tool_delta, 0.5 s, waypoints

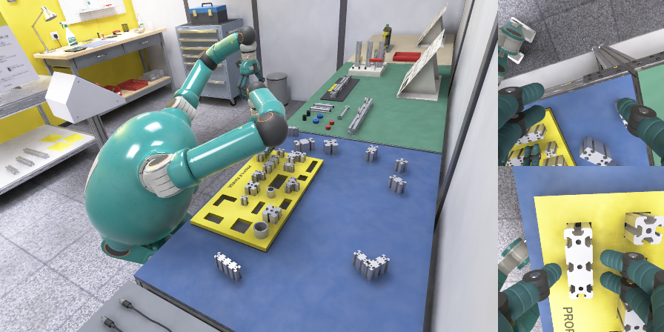R -8 594 1028, 1 100 0, 87 -1 -49, 35, tips 0 -27 146, 12 26 147, -12 25 147. L -31 445 1251, -1 100 0, 78 1 63, 67, tips 0 43 145, 12 -41 147, -12 -41 147. Base. Camera 655, -6 55 84, 99 11 0

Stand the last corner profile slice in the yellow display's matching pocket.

R445572441500500510534t500484500i500517500m500517500 L500500500500500500501t500501500i500500500m500499500 B500500500
